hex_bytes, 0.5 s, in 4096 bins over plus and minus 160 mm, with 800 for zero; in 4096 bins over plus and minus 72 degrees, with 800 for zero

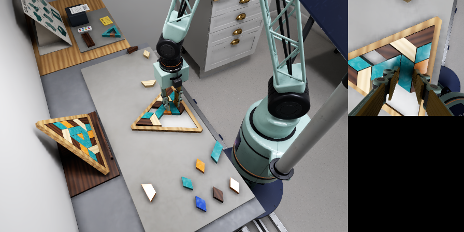R -20 864 687, 0 100 0, 89 0 45, 36. Base. Camera 926, -1 81 58, 100 1 0

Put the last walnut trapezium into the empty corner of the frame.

9D67F16788077DA8ABB7F800800800
